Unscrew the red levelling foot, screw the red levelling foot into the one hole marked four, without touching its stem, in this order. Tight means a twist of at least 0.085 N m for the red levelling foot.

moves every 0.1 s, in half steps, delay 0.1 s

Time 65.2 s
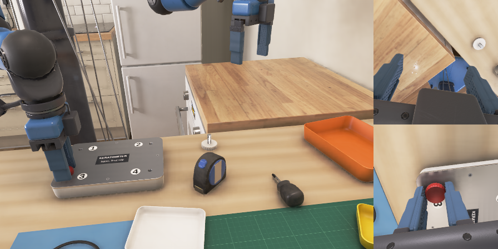C528 R436585360500600500475500597029e382526419 L537548419500600500426500433094e483513472

R498500502500392500500
R498500500500392500500
R498500500500392500500
R498500500500392500500
R498500500500392500500
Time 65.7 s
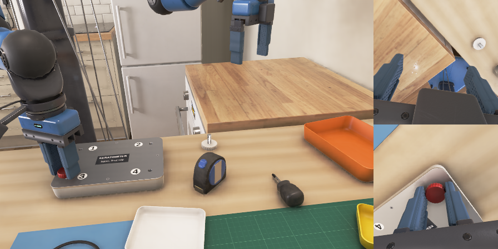C528 R436585360500600500404500527029e382526419 L537548419500600500426500433094e483513472

R498500500500392500500
R498500500500400500510
R498500500500438500508
hold
hold
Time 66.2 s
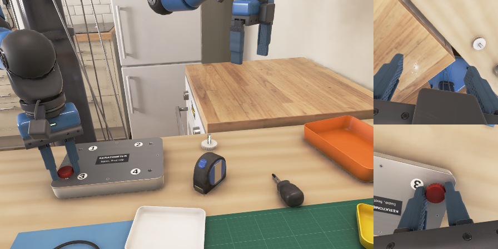C528 R436585360500600500414500450029e382526419 L537548419500600500426500433094e483513472

R500500502500500500500
hold
R500498500
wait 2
R500500500
hold
R500500500500508500500
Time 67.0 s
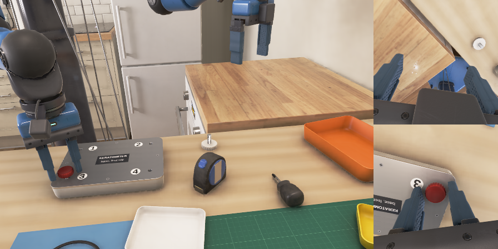C528 R436585360500600500414500449037e382526419 L537548419500600500426500433094e483513472

R500500500500546500500
R500498500500588500500
R500498500500604500500
R500500500500606500500
R500500500500608500500
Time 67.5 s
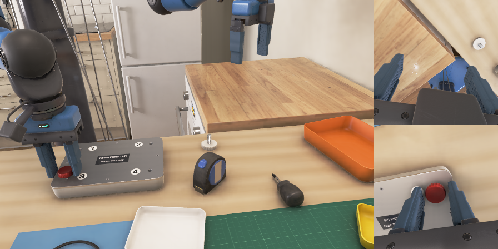C528 R436585360500600500400500503037e382526419 L537548419500600500426500433094e483513472

R500500500500608500500
R500498500500608500500
R498498502500608500500
R498500502500608500500
R500500500500608500500
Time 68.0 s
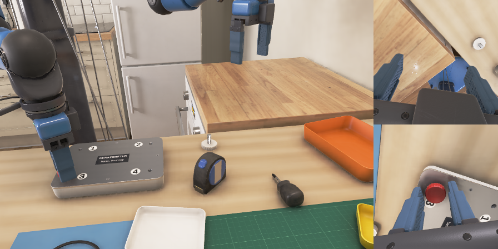C528 R436585360500600500452500588037e382526419 L537548419500600500426500433094e483513472

R500500500500608500500
R500500500502608500500
R500500500502608500500
R500498500500608500500
R500498500500608500500
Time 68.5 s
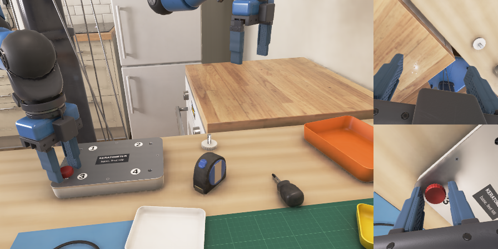C528 R436585360500600500552500585037e382526419 L537548419500600500426500433094e483513472

R500500500500608500500
R498500500500608500500
R500500500500608500500
R500500500500608500500
R500498500500606500500
